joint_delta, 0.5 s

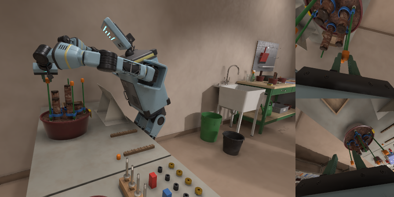R joints 144 50 -101 85 -60 83 -24, 554 -266 1202, 21 37 -90, -86 51 1, 46. L joints 128 20 -103 52 -34 71 -65, 642 59 1140, 0 -71 -71, 100 0 1, 21. Torso joints 444. Base. Camera 607 1177 1301, -49 -83 -25, -87 50 4

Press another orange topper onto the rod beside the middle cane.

L493503500506497492497479 B500500500
